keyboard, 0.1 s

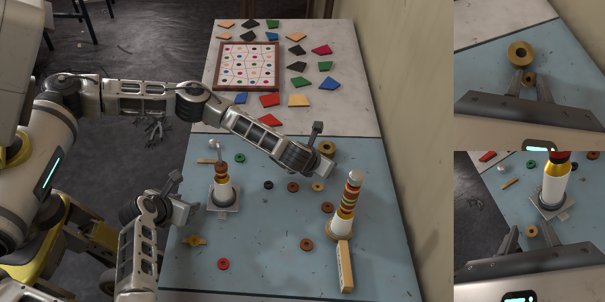R -144 798 560, 33 71 62, 88 0 -47, 46. L 229 832 704, 50 71 50, 71 0 -71, 28. Base. Camera 848, -4 74 67, 100 5 0

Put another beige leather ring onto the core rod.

L> a3 r7 s1 x10
